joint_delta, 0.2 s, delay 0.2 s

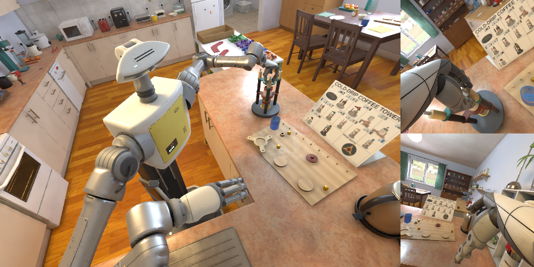R joints 11 70 10 138 -88 46 -157, 410 -167 417, 18 61 -77, 74 43 52, 104, tips 9 -10 133, 25 112 135, 7 113 135, -11 113 131. L joints -40 72 43 126 52 -78 57, 369 681 289, 1 2 -100, -72 -69 -2, 25, tips 15 -29 134, 26 -69 135, 7 -71 135, -11 -46 61. Torso joints 882. Base. Camera 529 -396 927, -40 58 -71, 88 45 -13

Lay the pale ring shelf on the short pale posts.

Rt500500500i500500500m500500500r500500500 L503522563509553451491534t497518500i500480500m500482500r500503511 B500500500
